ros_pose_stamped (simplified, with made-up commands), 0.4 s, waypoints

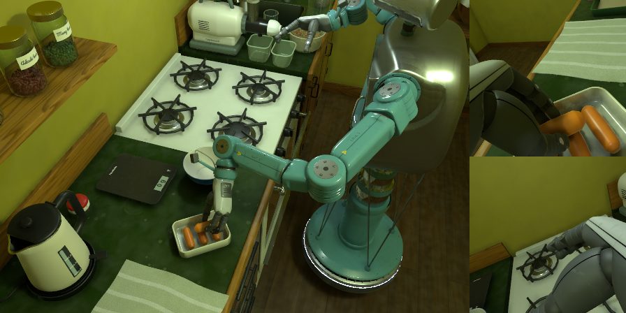R 393 33 321, 38 80 -46, 89 -46 -6, 96, tips 15 -12 123, 21 106 124, 4 106 125. L 475 602 58, 35 32 -88, 63 -77 -3, 19, tips 15 -28 124, 21 -62 126, 4 -63 125. Camera 191 1178 982, 23 -66 -72, -95 -32 -1
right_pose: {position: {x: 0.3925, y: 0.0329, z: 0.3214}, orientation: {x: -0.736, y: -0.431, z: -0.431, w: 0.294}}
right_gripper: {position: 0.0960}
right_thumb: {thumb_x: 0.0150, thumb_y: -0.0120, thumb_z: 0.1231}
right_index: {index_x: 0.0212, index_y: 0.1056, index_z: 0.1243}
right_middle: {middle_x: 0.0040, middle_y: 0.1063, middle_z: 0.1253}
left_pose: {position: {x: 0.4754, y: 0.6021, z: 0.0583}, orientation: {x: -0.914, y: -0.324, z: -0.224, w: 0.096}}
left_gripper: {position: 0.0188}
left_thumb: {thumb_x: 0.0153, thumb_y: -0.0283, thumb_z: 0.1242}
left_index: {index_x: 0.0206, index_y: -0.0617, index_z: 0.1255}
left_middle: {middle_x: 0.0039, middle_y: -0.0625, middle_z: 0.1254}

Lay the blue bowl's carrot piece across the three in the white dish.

left_pose: {position: {x: 0.4751, y: 0.6029, z: 0.0482}, orientation: {x: -0.914, y: -0.323, z: -0.224, w: 0.096}}
left_gripper: {position: 0.0038}
left_thumb: {thumb_x: 0.0143, thumb_y: -0.0363, thumb_z: 0.1222}
left_index: {index_x: 0.0211, index_y: -0.0574, index_z: 0.1239}
left_middle: {middle_x: 0.0041, middle_y: -0.0588, middle_z: 0.1242}
